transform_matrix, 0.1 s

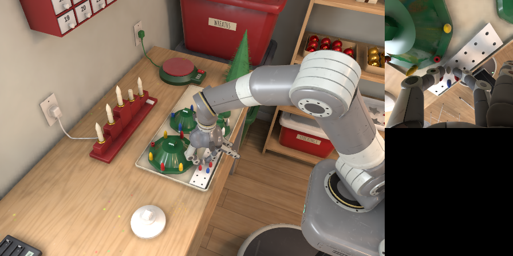R 526 -15 42, 0 0 -100, -74 -67 0, 17, tips 0 -21 175, 30 122 160, 0 19 178, -30 123 158. Camera 322 626 896, 26 -65 -72, -92 -40 3
matrix: 0.669 -0.743 0.001 0.526 -0.743 -0.669 0.001 -0.015 0.000 -0.002 -1.000 0.042; gripper: 0.017; thumb: 0.000 -0.021 0.175; index: 0.030 0.122 0.160; middle: 0.000 0.019 0.178; ring: -0.030 0.123 0.158

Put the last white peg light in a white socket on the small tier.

matrix: 0.674 -0.738 0.001 0.527 -0.738 -0.674 0.002 -0.016 -0.001 -0.002 -1.000 0.043; gripper: 0.010; thumb: 0.000 -0.017 0.176; index: 0.030 0.124 0.157; middle: 0.000 0.015 0.178; ring: -0.030 0.125 0.157
